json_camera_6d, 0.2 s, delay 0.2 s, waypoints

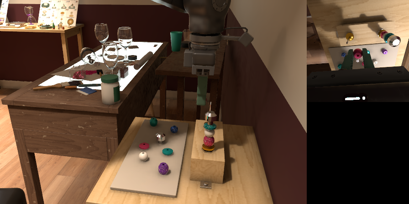R 116 -10 686, 0 92 38, -19 37 -91, 22. Camera 1204, 0 -92 -38
{"arm": {"position": [0.116, -0.010, 0.686], "rotation": [0.981, 0.072, -0.179, -0.193, 0.374, -0.907], "gripper": 0.022}}

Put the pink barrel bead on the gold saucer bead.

{"arm": {"position": [0.138, -0.018, 0.702], "rotation": [0.981, 0.070, -0.179, -0.193, 0.377, -0.906], "gripper": 0.010}}
